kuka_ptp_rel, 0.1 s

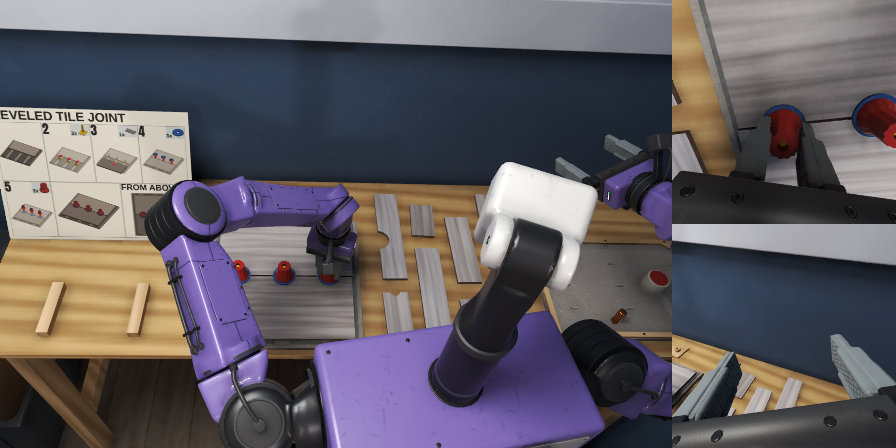R joints 147 122 77 144 61 76 -17, 415 -375 393, 94 16 -29, 22 -95 21, 94. L joints 116 19 49 102 94 66 -158, 466 65 51, 0 0 -100, 45 89 0, 29. Torso joints 732. Base. Camera -183 236 1048, 60 -16 -78, -19 -98 6

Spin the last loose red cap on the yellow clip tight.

R: PTP_REL {A1 0.01, A2 0.14, A3 0.09, A4 0.03, A5 0.08, A6 0.06, A7 -0.13}
L: PTP_REL {A1 0.52, A2 -0.38, A3 -0.54, A4 0.11, A5 0.77, A6 -0.63, A7 12.17}
L: GRIP(42.1)
